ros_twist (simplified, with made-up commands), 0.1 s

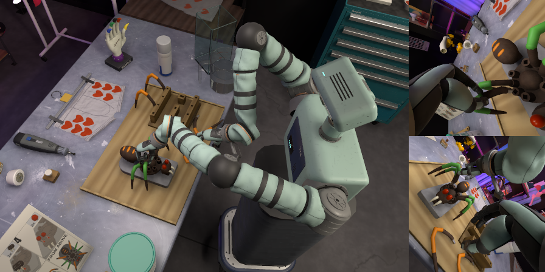R 361 -76 1185, 11 -24 -97, 97 -21 16, 35, tips 13 15 105, 20 63 105, 5 63 106. L 586 -10 1134, 0 33 -94, -100 1 1, 2, tips 13 -29 104, 13 -49 105, 5 -37 54. Base. Camera 401 546 2173, -2 -55 -83, -100 -3 5

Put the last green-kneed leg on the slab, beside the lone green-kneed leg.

right_twist: {linear: {x: 0.000, y: 0.000, z: 0.000}, angular: {x: 0.00, y: 0.00, z: 0.00}}
right_gripper: {position: 0.035}
right_thumb: {thumb_x: 0.000, thumb_y: 0.000, thumb_z: 0.000}
right_index: {index_x: 0.000, index_y: 0.000, index_z: 0.000}
right_middle: {middle_x: 0.000, middle_y: 0.000, middle_z: 0.000}
left_twist: {linear: {x: -0.002, y: 0.003, z: -0.019}, angular: {x: 0.00, y: 0.00, z: 0.00}}
left_gripper: {position: 0.000}
left_thumb: {thumb_x: 0.000, thumb_y: 0.000, thumb_z: 0.000}
left_index: {index_x: 0.000, index_y: 0.000, index_z: 0.000}
left_middle: {middle_x: 0.000, middle_y: 0.000, middle_z: 0.000}
cmd_vel: {linear: {x: 0.000, y: 0.000}, angular: {z: 0.00}}
